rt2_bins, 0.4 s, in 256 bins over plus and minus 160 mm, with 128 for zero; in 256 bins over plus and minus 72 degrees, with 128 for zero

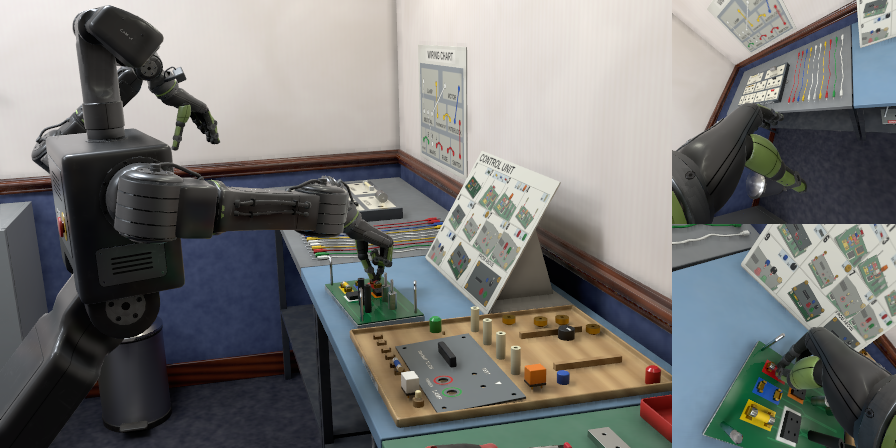R 573 112 39, -1 -3 -100, 98 -17 0, 0, tips 14 43 124, 16 54 126, 7 44 68, -10 41 60, -21 40 55. L 297 501 322, 0 0 -100, -94 -35 0, 96, tips 15 12 123, 21 -106 124, 4 -106 125, -13 -107 122, -28 -104 102. Base. Camera -176 -1339 579, 40 88 -25, 90 -42 -5

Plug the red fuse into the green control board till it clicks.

0 129 128 154 128 128 128 255 128 128 128 128 128 128 128 128 128 128 128 128 128 128 128 130 128 127 128 128 128 0 128 128 128 128 128 128 128 128 128 128 128 128 128 128 128 128 128 128
